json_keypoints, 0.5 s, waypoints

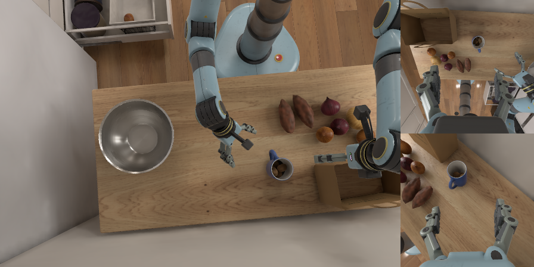R 575 -213 189, 41 43 -80, 73 -69 0, 104. L 628 0 418, 0 0 -100, 0 -100 0, 104. Camera 613 -349 1206, -9 1 -100, 9 100 0
{"right": {"points": [525.2, -265.3, 284.7, 529.7, -170.8, 188.3, 619.8, -256.0, 188.8]}, "left": {"points": [627.4, -0.1, 538.3, 627.7, -62.1, 418.3, 627.6, 61.9, 418.3]}}

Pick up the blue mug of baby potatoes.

{"right": {"points": [599.4, -152.8, 190.9, 591.4, -55.8, 97.2, 693.7, -126.0, 97.9]}, "left": {"points": [627.5, 0.3, 538.2, 627.8, -61.8, 418.2, 627.7, 62.2, 418.1]}}
